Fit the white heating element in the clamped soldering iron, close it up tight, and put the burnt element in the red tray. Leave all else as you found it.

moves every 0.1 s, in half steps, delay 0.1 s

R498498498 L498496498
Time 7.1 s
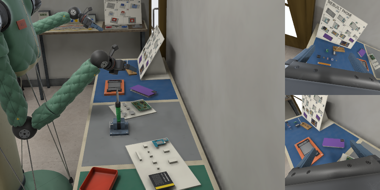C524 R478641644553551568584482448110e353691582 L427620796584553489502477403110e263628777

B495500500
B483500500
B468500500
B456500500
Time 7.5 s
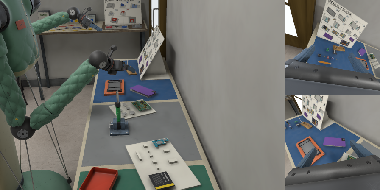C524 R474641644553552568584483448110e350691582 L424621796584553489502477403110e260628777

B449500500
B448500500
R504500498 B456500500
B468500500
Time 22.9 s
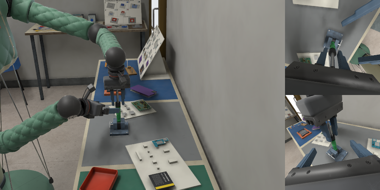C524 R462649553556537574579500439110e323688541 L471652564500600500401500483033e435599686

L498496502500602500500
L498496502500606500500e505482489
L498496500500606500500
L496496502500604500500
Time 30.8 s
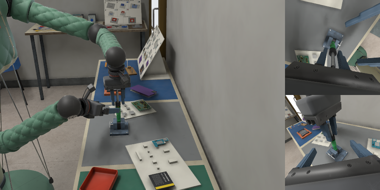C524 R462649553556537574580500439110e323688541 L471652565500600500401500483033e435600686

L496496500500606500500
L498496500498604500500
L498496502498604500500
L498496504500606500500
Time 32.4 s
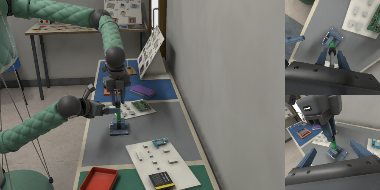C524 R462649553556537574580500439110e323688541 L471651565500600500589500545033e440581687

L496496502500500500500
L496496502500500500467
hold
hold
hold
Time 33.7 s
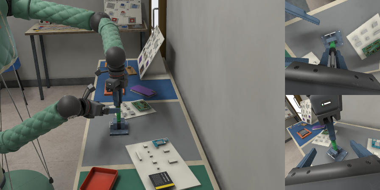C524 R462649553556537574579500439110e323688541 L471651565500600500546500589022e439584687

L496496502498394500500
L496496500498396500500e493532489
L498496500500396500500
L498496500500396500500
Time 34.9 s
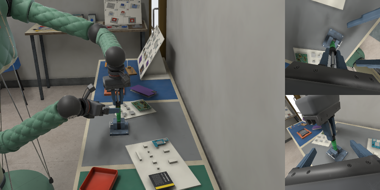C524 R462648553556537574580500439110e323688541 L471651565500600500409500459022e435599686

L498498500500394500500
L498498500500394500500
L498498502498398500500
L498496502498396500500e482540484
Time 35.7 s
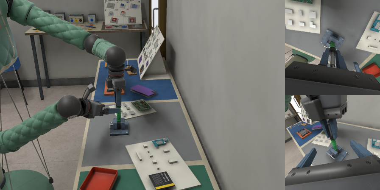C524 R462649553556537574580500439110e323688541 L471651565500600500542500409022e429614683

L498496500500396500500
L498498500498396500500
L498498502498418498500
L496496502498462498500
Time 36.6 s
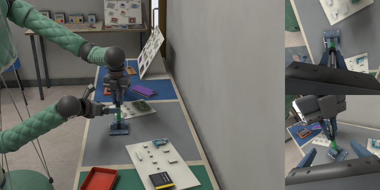C524 R462649553556537574580500439110e323687541 L471651565500600500596500474022e423625678

hold
L498496498
hold
hold
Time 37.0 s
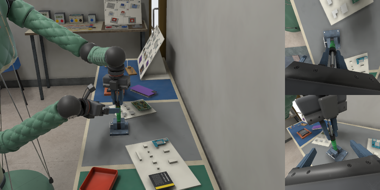C524 R462649553556537574580500439110e323687541 L471651564500600500596500473022e423625678

hold
L498496500498500500511
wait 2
L498498502
L498498504500524500500
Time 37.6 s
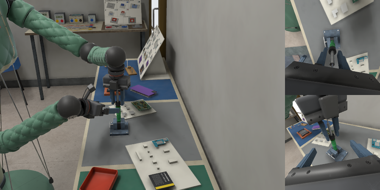C524 R462649553556537574579500439110e323687541 L471651564500600500596500473033e423625677

L498496502500566500500
L498496502500594498500
L498496502498604498500e521464510
L498496502498604500500
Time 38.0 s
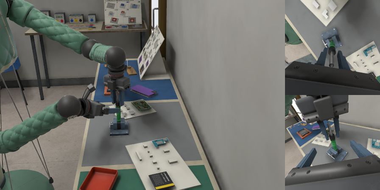C524 R462649553556537574579500439110e323687541 L471651564500600500583500444033e426619680

L498496502500602500500
L498494502500604500500
L496496502500604500500
L498496502500604500500e512470499
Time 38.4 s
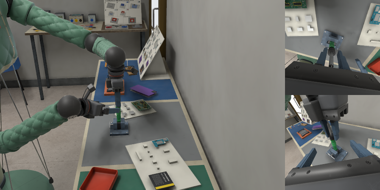C524 R462649553556537574579500439110e323688541 L471651564500600500508500400033e431611683

L498496502500604500500
L498496500498602500500
L498496502498604500500
L498496502500606500500
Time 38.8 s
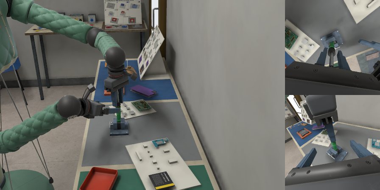C524 R462649553556537574579500439110e323687541 L471651564500600500435500424033e434604685

L498496502500604500500e508478495
L496496502500604500500
L496496502500602500500
L498494502498602500500
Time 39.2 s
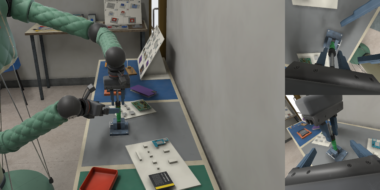C524 R462649553556537574579500439110e323688541 L471651564500600500401500484033e436597686

L498496502498604500500
L498496502500604498500
L498498502500606500500
L498496500500604500500e503488488
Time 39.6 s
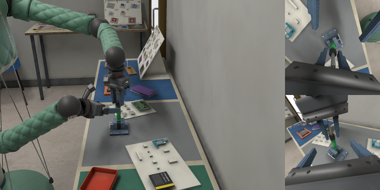C524 R462649553556537574579500439110e323688541 L471651564500600500419500559033e438591687

L498496502500604500500
L496496502500602500500
L498496502500604500500
L498496502500602500500
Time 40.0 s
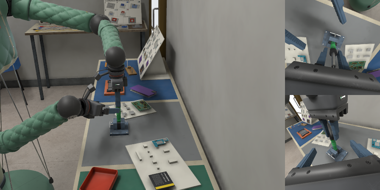C524 R462649553556537574579500439110e323688541 L471651564500600500495500600033e439586687

L498496502500604500500
L498496502500602500500
L496496502500604500500
L496496502500580500500e499502490
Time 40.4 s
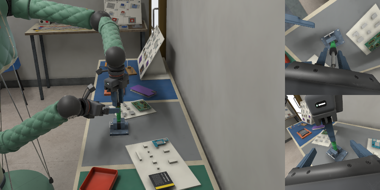C524 R462649553556537574579500439110e323688541 L471651564500600500568500573033e440582686

L498498502500538500500
hold
hold
hold
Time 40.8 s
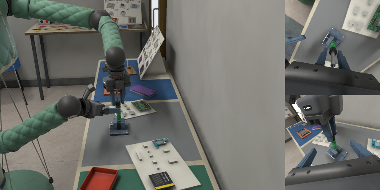C524 R462649553556537574580500439110e323688541 L471651564500600500590500544033e440581686

hold
hold
L496494504
hold
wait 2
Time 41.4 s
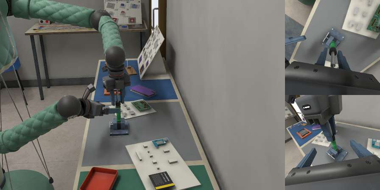C524 R462649553556537574579500439110e323688541 L471651565500600500590500544033e440581686

L498498502500500500467
hold
L498496502
hold
hold
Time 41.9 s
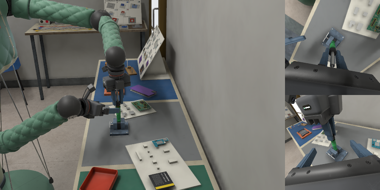C524 R462649553556537574579500439110e323688541 L471651565500600500590500544022e440581686

hold
L498496502498476498500
L498496502498432498500
L498496502500402500500
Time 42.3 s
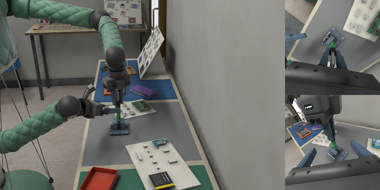C524 R462649553556537574580500439110e323688541 L471651565500600500582500557022e440581687

L498496500500394500500
L498496500500392500500
L498496502500392500500
L496496502500392500500e493530491
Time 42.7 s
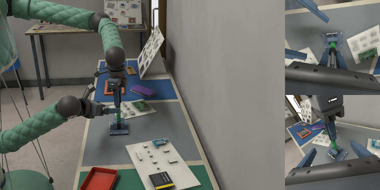C524 R462649553556537574580500439110e323688541 L471651565500600500516500599022e439584687

L496496502498392500500
L496496500498392500500
L498496500498392500500
L498496500500392500500
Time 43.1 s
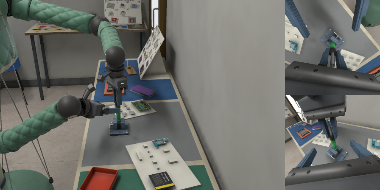C524 R462649553556537574580500439110e323688541 L471651565500600500438500579022e438589687

L498496500500394500500e491532489
L498496502500394500500
L498498502498394498500
L498498502500392498500
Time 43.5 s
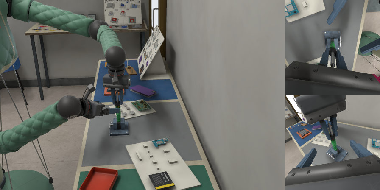C524 R462649553556537574579500439110e323688541 L471651564500600500400500509022e437595686

L496496502500392500500
L498496502500416500500e489530487
L498498502500460500500
L498498502500490500500
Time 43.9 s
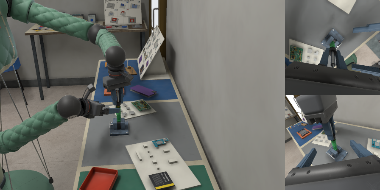C524 R462649553556537574580500439110e323688541 L471651565500600500415500448022e435601686

hold
hold
L498496502500500500512
hold
hold
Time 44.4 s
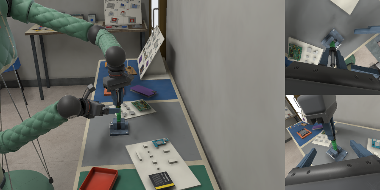C524 R462649553556537574580500439110e323688541 L471651565500600500417500444030e435601686

hold
L498494500496500498500
L498488500493500495500
L500480500487500489500
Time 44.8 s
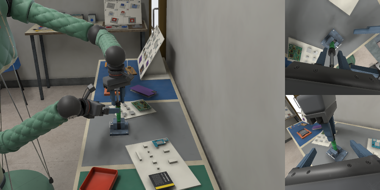C524 R462649553556537574580500439110e323688541 L471651564500600499417500444034e435601686

L500474498478500486500
L500476498472500483500
L500482500472500481500
L500486500470500479500
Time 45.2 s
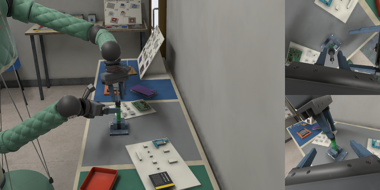C524 R462648553556537574580500439110e323688541 L472646564510598485417500444034e434603694

L500488498470500479500
L500490500470500479500
L498490500470500479500
L498488500470500479500
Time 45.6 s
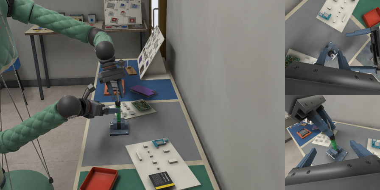C524 R462649553556537574580500439110e323688541 L472644563527588461417500444034e431610706

L498488500470500481500
L498488500470500481500
L498486502470500481500
L498488502476500482500
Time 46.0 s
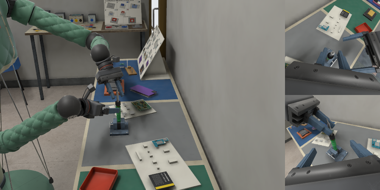C524 R462649553556537574580500439110e323688541 L472642563538574445417500444034e425619715

L498490502485500487500
L498492500491500493500
hold
hold
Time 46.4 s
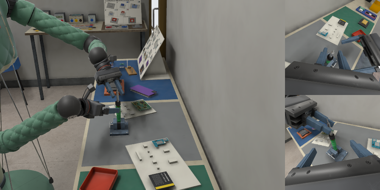C524 R462649553556537574579500439110e323688541 L472641563544562436417500444034e420625719

hold
L499498506
L499498506498500500466
hold
L496496502
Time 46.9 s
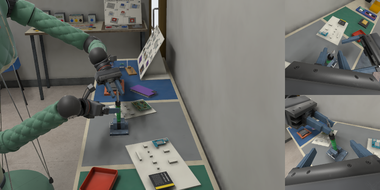C524 R462649553556537574580500439110e323688541 L472641563544562435417500444034e420626720

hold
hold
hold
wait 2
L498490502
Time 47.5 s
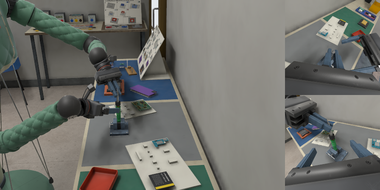C524 R462649553556537574579500439110e323688541 L472641563544562435417500444009e420626720

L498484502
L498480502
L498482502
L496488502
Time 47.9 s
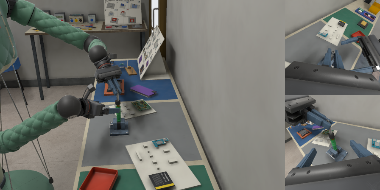C524 R462649553556537574579500439110e323688541 L472638563544562435417500444010e420625720

L496494502
L498496502
hold
hold
L498486502
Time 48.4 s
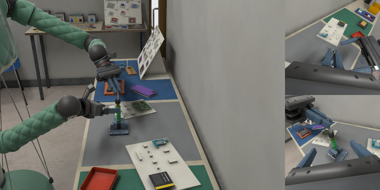C524 R462649553556537574579500439110e323688541 L472637563544562435417500444009e421624720

L498472502
L498462502
L496460502
L496456502
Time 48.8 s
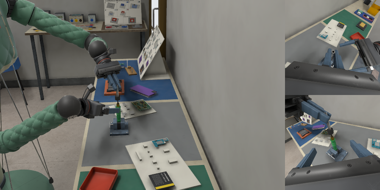C524 R462649553556537574579500439110e323688541 L472633563544562435417500444009e422623720

L498456502e516474496
L498458502
L498458502
L496458502
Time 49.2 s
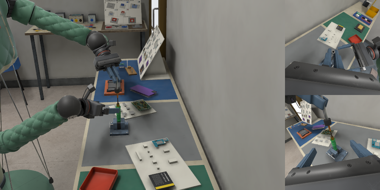C524 R462649553556537574579500439110e323688541 L472623564544562435417500444009e425618720

L500460504
L513474511
L526496519500498500500
L539532530
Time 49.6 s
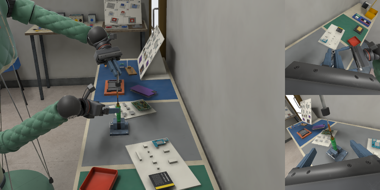C524 R462648553556537574580500439110e323688541 L474617564544562435417500444009e426614720

L548564535500496498500e484520522
L552578537
L550578537500496500500
L546578536500496500500
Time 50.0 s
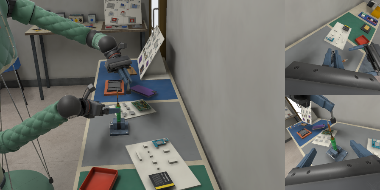C524 R462649553556537574579500439110e323688541 L484629571546562436419500442009e423617725

L543580532500496500500
L539584526500496500500e482528502
L530582521e484526500
L520584518500498498500e481532496
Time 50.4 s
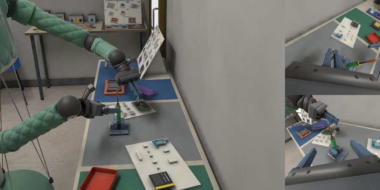C524 R462648553556537574579500439110e323688541 L494647577547562438420500440009e419624727

L513582513e481534492
L505572508e485528487
L500558504e489522487
L496538500e493516487
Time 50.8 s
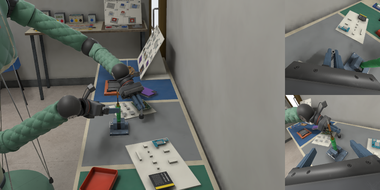C524 R462649553556537574579500439110e323688541 L498666580548562438421500439009e415630727

L496524500e497510488
L498514502e499506490
L498510502e501504492
L498506500e503502492
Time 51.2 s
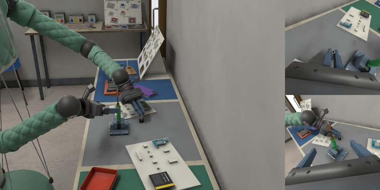C524 R462649553556537574579500439110e323687541 L498673580548562438421500439009e413633726

L498500500500498500525e503500492
Le503498492
hold
hold
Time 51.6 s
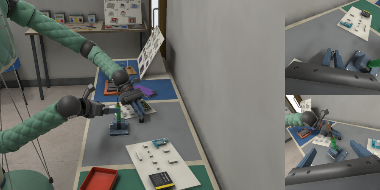C524 R462648553556537574580500439110e323688541 L498674580549562438421500438023e413634726

hold
hold
hold
hold
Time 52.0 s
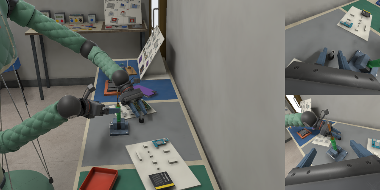C524 R462649553556537574579500439110e323688541 L498674580549562438421500438034e413634726

hold
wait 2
L496484504
L494466505
L495440507
